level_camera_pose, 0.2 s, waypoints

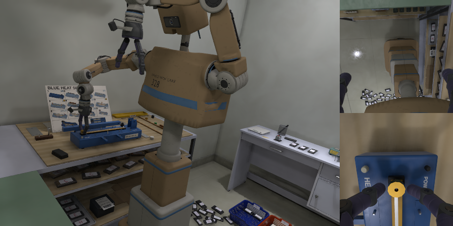R -421 503 1263, 0 100 0, -65 0 76, 30, tips 0 -24 146, 0 23 147. L -132 76 835, 0 100 0, -69 0 72, 126, tips 0 75 146, 0 -74 147. Base. Camera 600, 4 25 97, 99 -15 0
R395626566500600500435500576030t500500500i500500500 L467519459500600500431500572126t500500500i500500500 B500500500

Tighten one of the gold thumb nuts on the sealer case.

R395626566500600500436500576021t500505500i500495500
